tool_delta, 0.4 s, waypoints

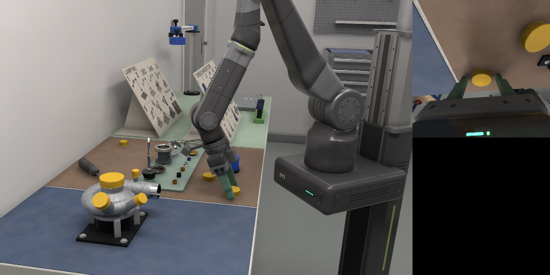R 84 490 1064, 37 93 -7, 18 0 98, 66. Camera 507, 1 30 95, 100 -2 0

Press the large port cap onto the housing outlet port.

R500500499500500500437
